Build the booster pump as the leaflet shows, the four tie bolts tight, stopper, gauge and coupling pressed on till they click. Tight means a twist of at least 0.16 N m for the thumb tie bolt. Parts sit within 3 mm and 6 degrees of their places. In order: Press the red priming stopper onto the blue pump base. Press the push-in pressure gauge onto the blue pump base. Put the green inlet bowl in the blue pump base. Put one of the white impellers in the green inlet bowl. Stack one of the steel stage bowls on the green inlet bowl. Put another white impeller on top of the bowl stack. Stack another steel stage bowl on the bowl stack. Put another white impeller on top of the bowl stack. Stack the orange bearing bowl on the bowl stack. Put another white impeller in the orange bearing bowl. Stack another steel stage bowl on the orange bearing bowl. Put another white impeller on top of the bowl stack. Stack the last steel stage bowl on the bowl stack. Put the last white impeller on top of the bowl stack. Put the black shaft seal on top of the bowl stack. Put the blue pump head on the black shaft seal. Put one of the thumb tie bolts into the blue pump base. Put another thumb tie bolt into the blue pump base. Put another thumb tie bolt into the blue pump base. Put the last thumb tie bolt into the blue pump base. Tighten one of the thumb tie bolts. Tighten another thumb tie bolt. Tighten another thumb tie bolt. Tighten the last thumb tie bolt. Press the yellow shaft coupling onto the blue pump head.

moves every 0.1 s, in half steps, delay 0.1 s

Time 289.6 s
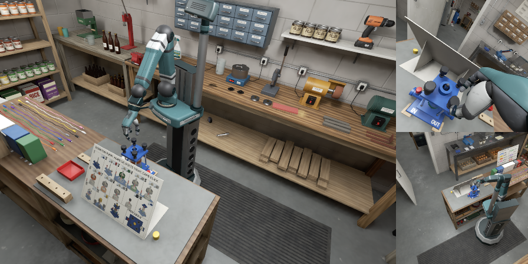C538 R430686471514599494445503416024t515520624i516574625m506543574e461578563

R503528503497494505500t500502500i500498500m500501500
R501534502t500499500i500501500m500500501
R500526500
hold
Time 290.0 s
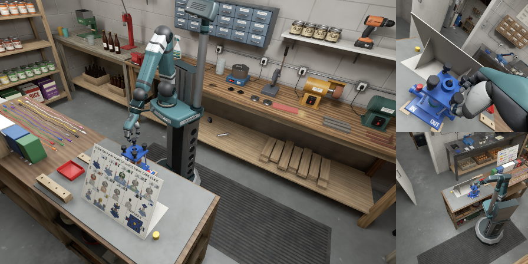C538 R431691471511599493448500415021t515522624i516572625m506543574e460578560

hold
hold
R503500511t500502500i500498500
R507500522t500506499i500494499m500500498
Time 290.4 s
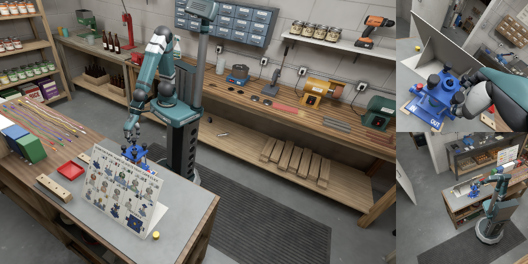C538 R431692471511599493448500415022t515521624i516572625m506543574e460579559

R498498534500504500500t500502500i500499500m500501500
R487502536502508500500t500504500i500492499m500500499
R474502498t500506499i501485498m500500497
R470502453t501508498i502485497
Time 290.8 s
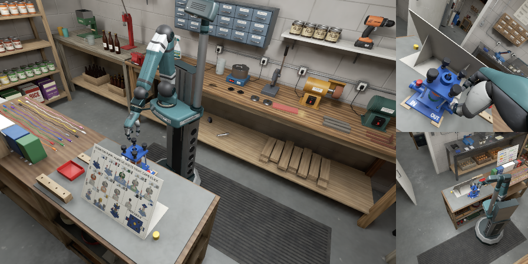C538 R429691477511599493445500416018t515526624i515573626m506544573e461578564

R491504446500496500500t501508498i501490498m500500497
R518504467500492500500t500494501i499505501m500500502
R528500470498490500500t505498501m500499503
R526504463498492500500
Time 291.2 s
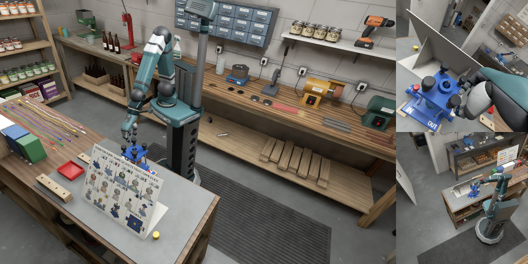C538 R429691469511599494448501414018t507521624i516565624m506543571e459579557

R529504499498494500500t510505501m500500502
R530502547t507510500m500501501
R509500556498502500500t502505500m500501501
R482502533500508500500t498502499
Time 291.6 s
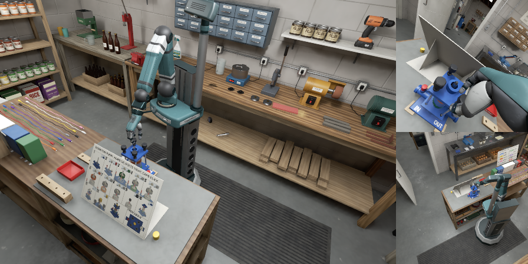C538 R435691472511599493451499413019t518524625i515571625m506543574e460578560

R470506528502510499500t497500500
R470504536502510499500i499491499
R468502502500508500500t499499500i500489499
R468504455i501487499
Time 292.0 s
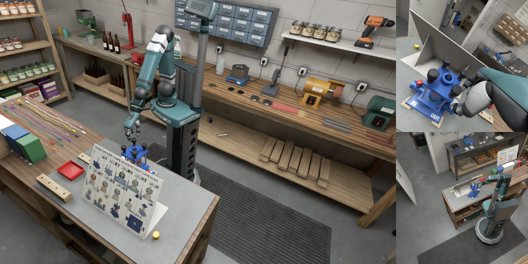C538 R429691477511599493446500416020t516524625i514575626m506544574e461578564

R489506446502496500500
R516504469502492500500i500501500
R527500474498490500500t503505500
R527502467498492501500t506507500i500504501
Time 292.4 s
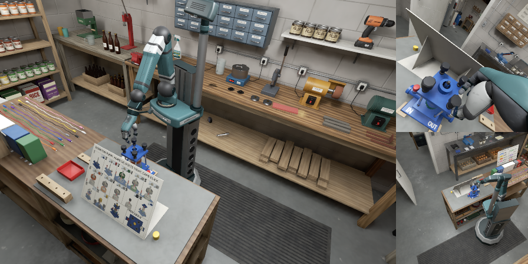C538 R429691469511599494448501414022t511518625i515567625m506544574e459579557

R529502501498494500500t507509499i500502500
R530502547t504512498
R509500554500502500500t501504499
R482500533500508500500t499499500
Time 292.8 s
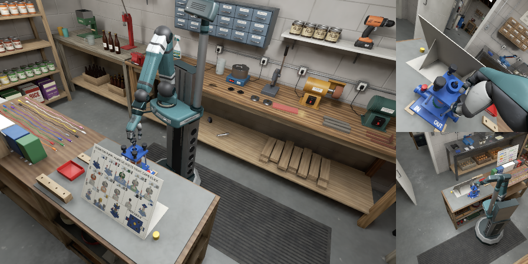C538 R435691472511599493451500413016t517526624i516571625m506544574e460578559

R470506528502510499500t498497501
R470504536500510500500i499492499
R468502502500508500500i499489499
R468502455i500487499
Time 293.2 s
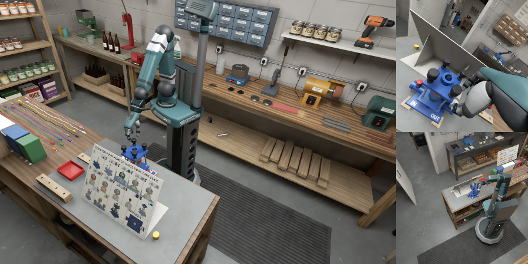C538 R429691477510599492446499416021t515524625i515575626m506544574e461578564

R489504446502496500500i500495500
R516504467500492500500i500501500
R529500474498490501500t503505499i500503500
R527502467498490500500t505507499
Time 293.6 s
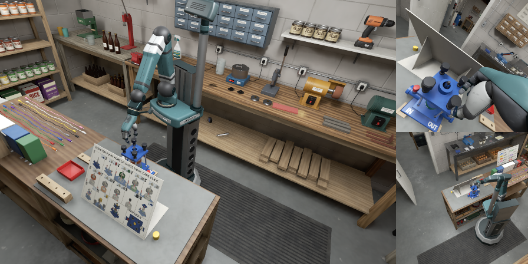C538 R429691469511599494448500415023t511518625i515568625m506544574e459579557

R529504501500494500500t506510499
R530502547t504512499
R509500556498502500500t501504499
R482500533500508500500t499499500
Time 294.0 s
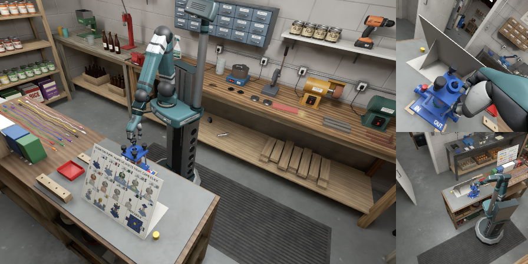C538 R435691472511599494451500413016t517526624i515571626m506544574e460579559

R470506530502512499500
R470504536500512498500t498498501i499491499
R468502502i500489499
R468502455i501488498
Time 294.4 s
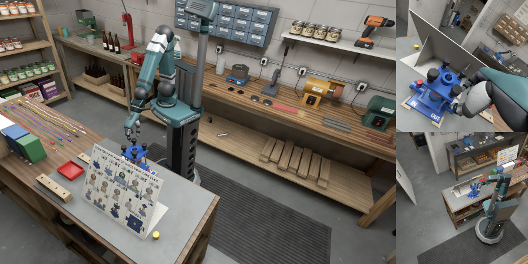C538 R429691477511599492445500416020t515524624i514574626m506544574e461578564

R489506446502496500500i501494499
R516504467500492500500i500501500
R527500474498490501500t504504500i500503501
R525502467500490502500t507506499
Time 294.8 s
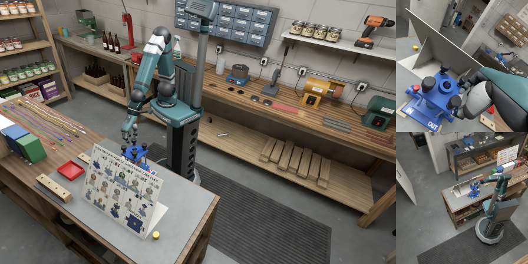C538 R429692469511599494448500415022t510519625i515568625m506543574e459579557

R529502501500494500500t508509499
R530502547t505512498
R509500554498504500500t501506499
R482502533500508500500t499500500
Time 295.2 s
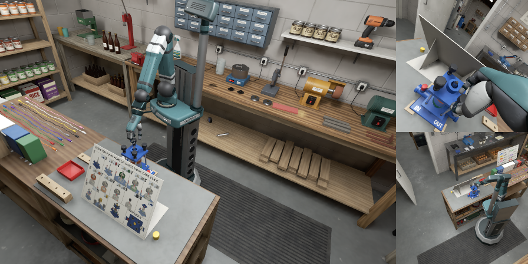C538 R435692472511599494451500413017t518526624i516571626m506544574e460578559

R470506528502510499500t498497501
R470504536502510499500i499492499
R468502502500508500500i499489498
R468502455i500487498
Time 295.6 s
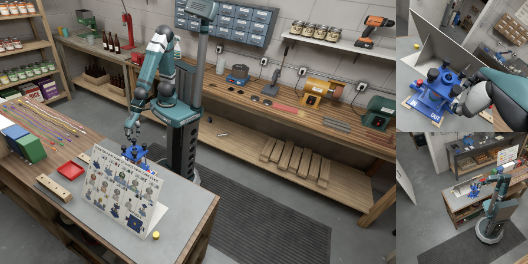C538 R429692477511599493445500416021t516524625i515575626m506544574e461578563

R489504446500496500500t499500500i500495499
R516504467500492500500i500501501
R527500474500490500500t503505499i500503501
R527502467500490500500t505507499
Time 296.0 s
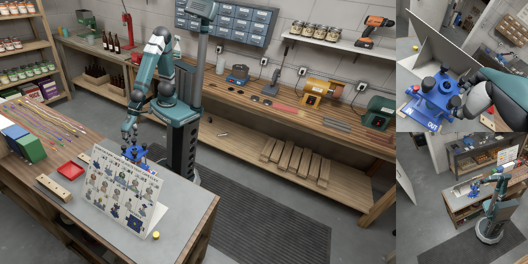C538 R429692469511599494448500415023t511518625i515568625m506543574e459579557

R529504501t506510499
R532502545498496500500t504512499
R525500549t501504500
R511502521t499499500
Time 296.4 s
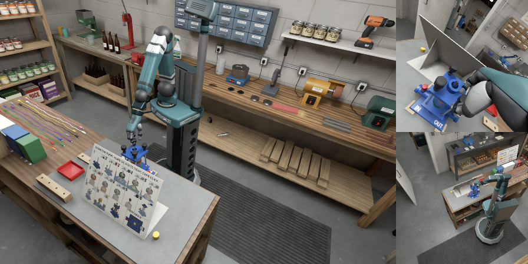C538 R435692472511599494452500412016t517526624i515570626m506544574e460579559

hold
Ri500496499
R499500504t499499500i500496499
R484502506500506500500
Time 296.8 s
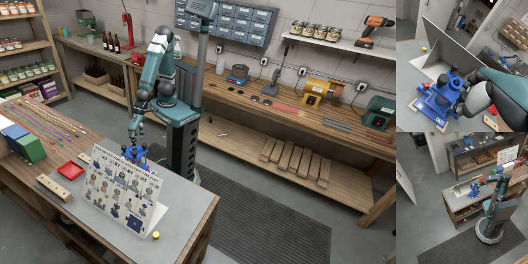C538 R436692473511599494452500412019t516525624i515573626m506544574e461578561

R468502513500510500500i500495499
R466502531500512500500i500494499
R470504540500512500500i499491498
R468504502i500487498
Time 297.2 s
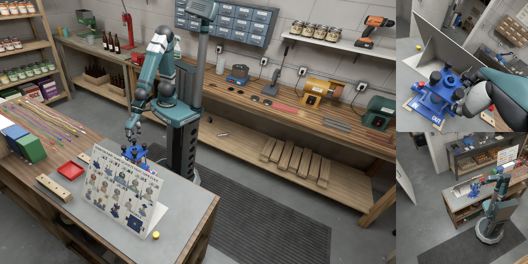C538 R431692475511599493447500415022t515524624i515578626m506544574e461578562

R468502455i501486498
R488504448502496500500i501492499
R516504469500492500500i500501501
R528500472498490500500i499505501
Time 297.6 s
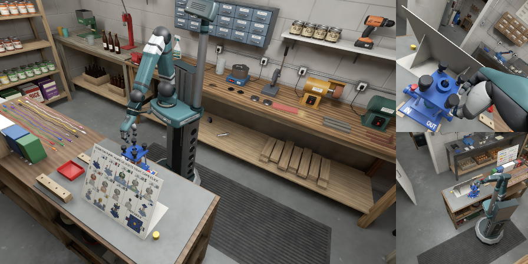C538 R427692469511599494447501415019t511519624i516564624m506543574e458579557

R527502467498492500500t506506500
R529504501500494500500t507509499i500503500
R530502547t505511499
R509500554498502500500t501504499
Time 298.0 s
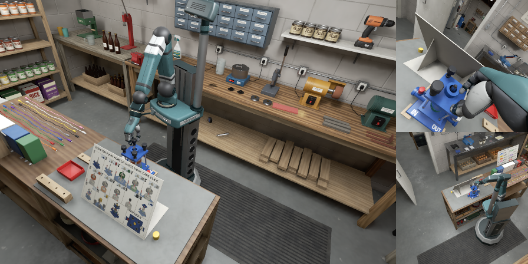C538 R433692468511599494451501413018t516524624i515569625m506544574e459579556

R482500533500508500500t499499500
R470506530502510500500
R470504536500512500500i499492499
R469502501t499499500i499489499
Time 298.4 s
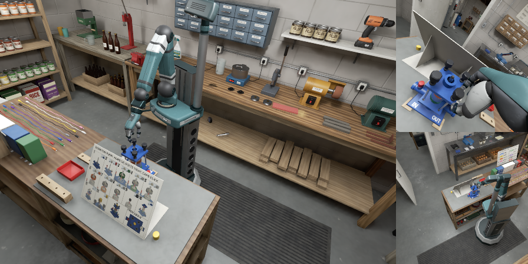C538 R431692475510599493447500415022t516525624i515579626m506544574e461578562

R468504455i500487499
R489506446502496500500i500494499
R516502469500492500500i500501500
R527498474498490500500
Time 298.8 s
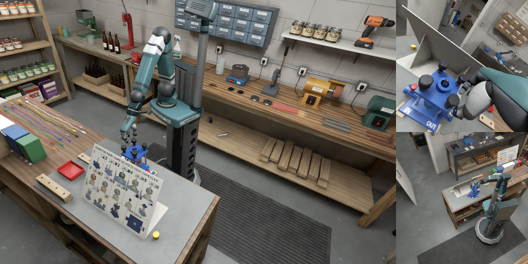C538 R427692469511599494447500415022t510519624i515566625m506544574e458579557

R527502467500492500500t506507500
R529504499500494500500t506509500i500502500
R530502547t504512499
R509500554498502500500t501506499
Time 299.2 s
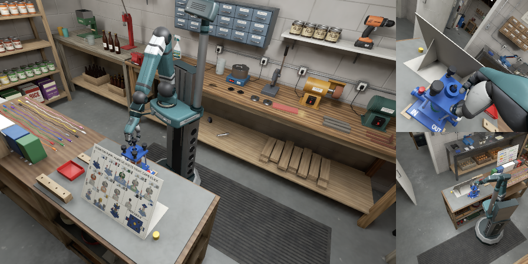C538 R433692468511599494451500413018t516523624i515569625m506544574e459579556

R482500533500508500500t499500500
R470506530502512499500t498497501i499494500
R470504536500512498500i499491499
R471502501t499498500i500489499
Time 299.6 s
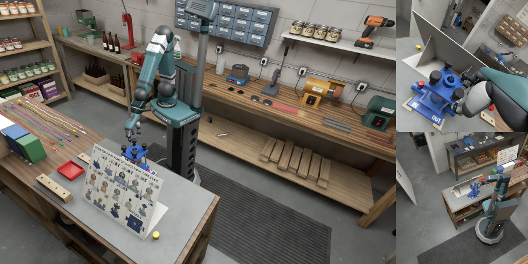C538 R431692475511599493446500416022t515525625i514578626m506544574e461578562

R468504453i501488499
R489506446502496500500i501493499
R516504469500492500500i501500500
R527500474498490501500t504505500i500503500
